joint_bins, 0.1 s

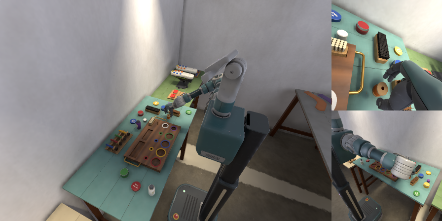R joints 17 83 -52 114 24 -52 88, 429 -406 848, 0 0 -100, 87 -50 0, 47, tips 15 15 125, 24 78 126, 7 78 126, -10 40 66, -21 39 60. Torso joints 753. Base. Camera 84 564 1754, 28 -71 -64, -92 -39 3

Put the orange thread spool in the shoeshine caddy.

126 125 127 125 124 130 130 126 128 128 128 128 128 128 128 128 128 128 128 128 128 128 128 128 128 128 128
